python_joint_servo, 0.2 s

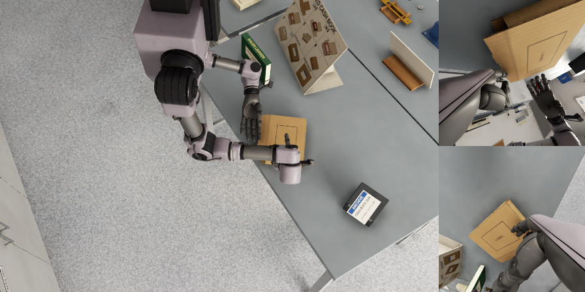R joints 2 -1 95 44 -103 86, 379 -88 124, -20 97 -16, 3 -15 -99, 96, tips 15 -13 123, 26 105 124, 5 107 125, -16 107 122, -40 102 103. L joints -25 -5 102 73 -76 90, 266 0 127, 30 -88 37, 6 40 91, 36, tips 26 -84 91, 29 -132 108, 5 -137 117, -19 -136 106, -44 -122 85. Torso joints 614. Base. Camera 317 -881 1581, -12 46 -88, 99 17 -5
right.servo_j([0.041, -0.011, 1.652, 0.761, -1.798, 1.507])
right.gripper.move(0.096)
right.move_thumb(0.015, -0.013, 0.123)
right.move_index(0.026, 0.105, 0.124)
right.move_middle(0.005, 0.107, 0.125)
right.move_ring(-0.016, 0.107, 0.122)
right.move_little(-0.040, 0.102, 0.103)
left.servo_j([-0.438, -0.086, 1.777, 1.278, -1.332, 1.568])
left.gripper.move(0.036)
left.move_thumb(0.026, -0.084, 0.091)
left.move_index(0.029, -0.132, 0.108)
left.move_middle(0.005, -0.137, 0.117)
left.move_ring(-0.019, -0.136, 0.106)
left.move_little(-0.044, -0.122, 0.085)
torso.move(0.614)
base.move(0.000, 0.000, 0.000)

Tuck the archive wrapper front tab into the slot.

right.servo_j([0.125, -0.012, 1.558, 0.814, -1.749, 1.556])
right.move_index(0.026, 0.106, 0.124)
right.move_little(-0.040, 0.101, 0.103)
left.servo_j([-0.433, -0.087, 1.767, 1.274, -1.330, 1.564])
left.gripper.move(0.039)
left.move_thumb(0.026, -0.084, 0.090)
left.move_index(0.030, -0.138, 0.102)
left.move_middle(0.005, -0.138, 0.117)
left.move_little(-0.045, -0.122, 0.085)
